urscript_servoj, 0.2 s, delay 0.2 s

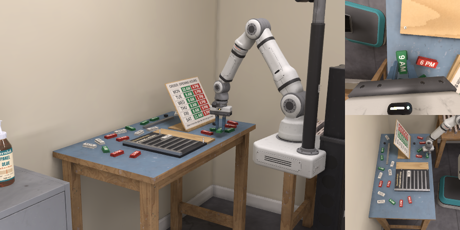R joints 5 30 121 0 29 67, 506 -39 50, 1 0 -100, 95 31 1, 23. Torso joints 523. Base. Camera -816 1811 669, 65 -72 -24, -74 -67 0
servoj([0.0863, 0.5299, 2.1065, -0.0028, 0.4976, 1.1752])
rq_move(202)
set_torso([0.523])
set_base([0.000, 0.000, 0.0000])

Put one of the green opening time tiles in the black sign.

servoj([-0.0733, 0.6180, 1.8373, 0.0017, 0.6849, 1.4058])
rq_move(255)
